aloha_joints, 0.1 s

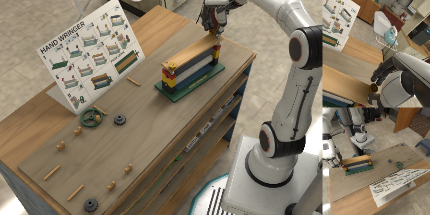R joints 59 -1 109 8 44 -44, 398 -443 200, -1 0 -100, 78 -62 -1, 32, tips 21 40 176, 34 93 178, 9 93 178, -14 57 94, -30 56 85. Torso joints 410. Camera 212 754 1172, 20 -59 -78, -94 -33 1
[1.035, -0.013, 1.906, 0.139, 0.774, -0.771, 0.24, 0.021, 0.040, 0.176, 0.034, 0.093, 0.178, 0.009, 0.093, 0.178, -0.014, 0.057, 0.094, -0.030, 0.056, 0.085, 0.410]

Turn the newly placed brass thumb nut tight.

[1.091, 0.037, 1.852, 0.290, 0.908, -1.163, 0.23, 0.022, 0.039, 0.176, 0.034, 0.094, 0.178, 0.009, 0.093, 0.178, -0.014, 0.057, 0.094, -0.030, 0.055, 0.084, 0.410]
